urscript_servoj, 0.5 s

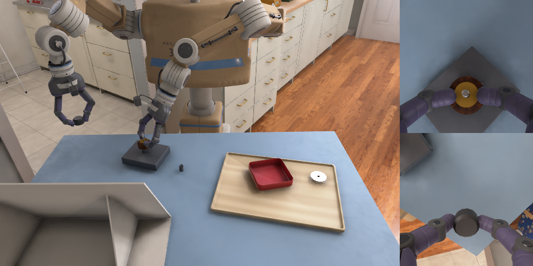R joints 132 13 -146 69 -62 52 -172, 491 -294 151, 0 0 -100, 66 -75 0, 22, tips 0 -20 145, 0 19 146. L joints 112 -11 -119 76 -34 5 -138, 476 -115 61, 32 -46 -83, -82 -57 0, 20, tips 0 19 129, 0 -18 130. Torso joints 468. Base. Camera 1201 187 609, -81 -14 -56, -13 99 -5
servoj([2.2975, 0.2211, -2.5535, 1.1966, -1.0792, 0.9067, -2.9990]) # right
rq_move(210) # right
set_thumb([0.000, -0.020, 0.145]) # right
set_index([0.000, 0.019, 0.146]) # right
servoj([1.9520, -0.1951, -2.0847, 1.3259, -0.5907, 0.0959, -2.4102]) # left
rq_move(214) # left
set_thumb([0.000, 0.019, 0.129]) # left
set_index([0.000, -0.018, 0.130]) # left
set_torso([0.468])
set_base([0.000, 0.000, 0.0000])

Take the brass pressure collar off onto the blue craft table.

servoj([2.2983, 0.2219, -2.5527, 1.1980, -1.0795, 0.9059, -2.9985]) # right
rq_move(240) # right
set_thumb([0.000, -0.006, 0.139]) # right
set_index([0.000, -0.004, 0.137]) # right
servoj([2.0276, -0.1804, -2.0424, 1.3338, -0.6292, 0.1581, -2.3918]) # left
rq_move(245) # left
set_thumb([0.000, 0.013, 0.127]) # left
set_index([0.000, -0.009, 0.126]) # left
